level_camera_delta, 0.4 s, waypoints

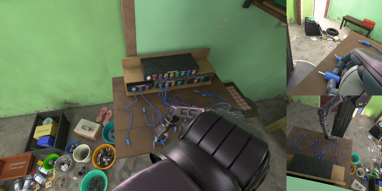R 104 747 216, 14 91 -39, -94 0 -33, 2, tips 15 28 90, 16 48 92, 6 37 56, -8 34 51, -18 33 46. Base. Head -41 54. Camera 744, 0 81 59, 100 0 0

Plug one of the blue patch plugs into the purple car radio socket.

R499487504500505500498t501505498i501495498m500500498r500500498l500501498 B500500500 E500500
